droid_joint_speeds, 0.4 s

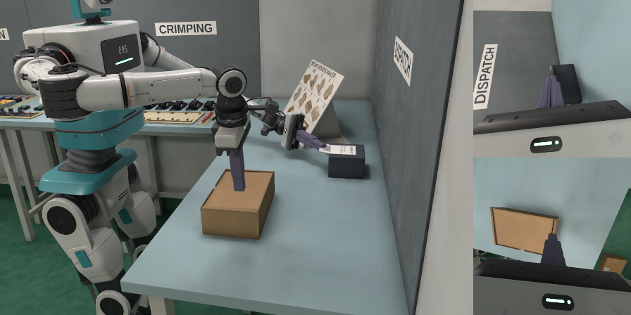R joints 89 45 -90 79 -83 84 33, 542 -252 148, 0 17 -99, 1 -99 -17, 0. L joints 49 38 -71 53 8 31 -31, 704 195 81, 74 -66 -13, -17 0 -99, 0. Torso joints 387. Base. Camera 763 -1062 564, -25 89 -38, 97 25 -5

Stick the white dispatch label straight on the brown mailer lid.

[0.00, 0.00, 0.00, 0.01, 0.00, 0.00, 0.00, 1.00, -0.15, 0.05, 0.38, 0.24, -0.58, -0.14, 0.39, 1.00, 0.002, 0.000, 0.000, 0.000]
